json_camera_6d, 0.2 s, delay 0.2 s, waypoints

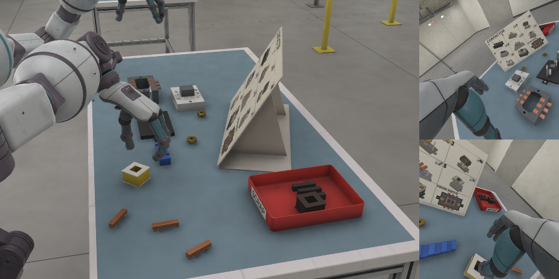R -156 17 1152, 2 87 50, 89 21 -41, 65, tips 21 15 153, 30 100 155, 6 100 154. L -245 -423 1656, 0 87 49, -99 -7 13, 119, tips 21 14 152, 30 -130 154, 6 -130 154. Base. Camera 676, 0 -87 -49
{"right": {"position": [-0.156, 0.017, 1.152], "rotation": [0.462, -0.450, 0.765, 0.887, 0.212, -0.411], "gripper": 0.065, "thumb": [0.021, 0.015, 0.153], "index": [0.030, 0.100, 0.155], "middle": [0.006, 0.100, 0.154]}, "left": {"position": [-0.245, -0.423, 1.656], "rotation": [-0.145, 0.482, -0.864, -0.989, -0.068, 0.128], "gripper": 0.119, "thumb": [0.021, 0.014, 0.152], "index": [0.030, -0.130, 0.154], "middle": [0.006, -0.130, 0.154]}, "base": [0.000, 0.000, 0.000]}

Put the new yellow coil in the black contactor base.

{"right": {"position": [-0.182, 0.027, 1.168], "rotation": [0.500, -0.426, 0.754, 0.866, 0.241, -0.439], "gripper": 0.065, "thumb": [0.021, 0.015, 0.153], "index": [0.030, 0.100, 0.155], "middle": [0.006, 0.101, 0.154]}, "left": {"position": [-0.245, -0.423, 1.656], "rotation": [-0.146, 0.482, -0.864, -0.989, -0.068, 0.129], "gripper": 0.119, "thumb": [0.021, 0.013, 0.152], "index": [0.030, -0.130, 0.154], "middle": [0.006, -0.130, 0.154]}, "base": [0.000, 0.000, 0.000]}
